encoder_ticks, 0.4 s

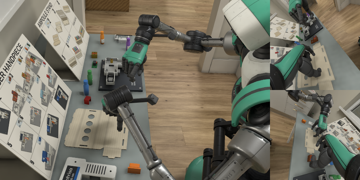R joints 78 32 -43 106 86 -81 -21, 523 -12 124, 0 12 -99, 16 98 12, 22, tips 16 20 106, 17 72 108, 6 44 74, -10 40 66, -22 39 60. L joints 60 49 -28 112 82 -84 -25, 532 162 65, 0 0 -100, -39 92 0, 35, tips 15 -12 122, 15 -80 121, 6 -44 73, -10 -40 65, -21 -39 59. Torso joints 91. Base. Camera 346 774 723, 17 -76 -63, -96 -27 6
2933,2417,1556,3256,3021,1124,1814,22,16,20,106,17,72,108,6,44,74,-10,40,66,-22,39,60,2726,2601,1732,3318,2979,1094,1767,35,15,-12,122,15,-80,121,6,-44,73,-10,-40,65,-21,-39,59,91,0,0,2048

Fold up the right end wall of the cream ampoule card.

2921,2402,1549,3233,3051,1115,1728,18,17,24,107,17,69,108,6,44,74,-10,40,66,-22,39,60,2682,2605,1725,3315,2957,1134,1743,41,13,-8,117,15,-85,118,6,-44,74,-10,-40,67,-21,-39,60,91,0,0,2048
